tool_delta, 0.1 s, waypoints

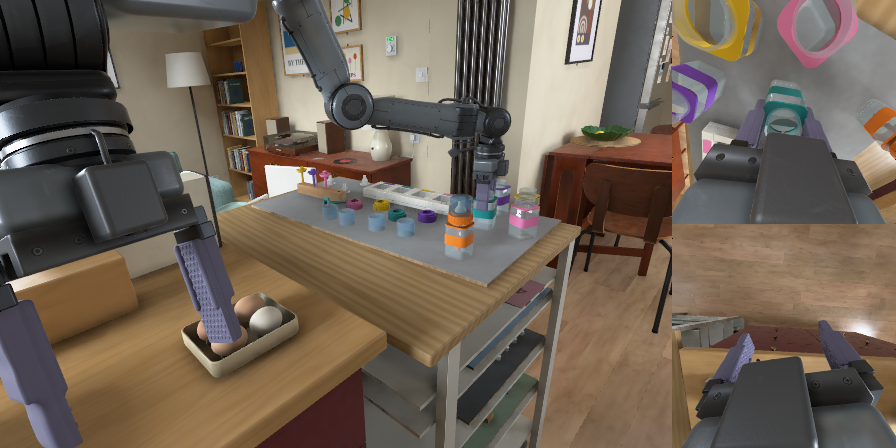R -122 157 185, 23 94 -25, -55 -9 -83, 94. L 371 352 969, 0 100 0, -57 0 -82, 51. Base. Camera 436, -3 37 93, 100 7 0

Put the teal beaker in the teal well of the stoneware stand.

R500500500500499500500 L496498489500500500495 B500500499
